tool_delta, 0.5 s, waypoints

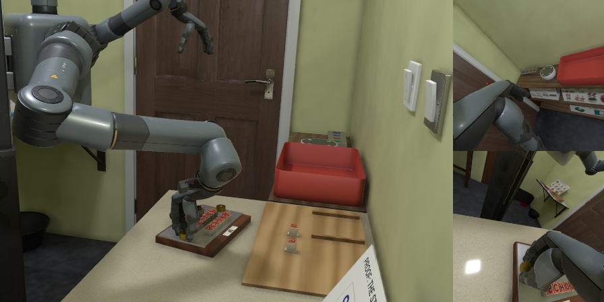R -73 467 996, 0 100 -1, -59 1 81, 18, tips 17 29 124, 25 64 125, 6 63 125, -13 40 64. L -105 92 1684, 0 100 0, -84 0 -55, 96, tips 17 13 122, 29 -106 123, 6 -107 125, -18 -107 121. Camera 506, 1 26 97, 100 -5 0

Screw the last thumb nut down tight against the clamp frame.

R497499501500499617485t501511497i499493498m500493497r500501494 L500499500
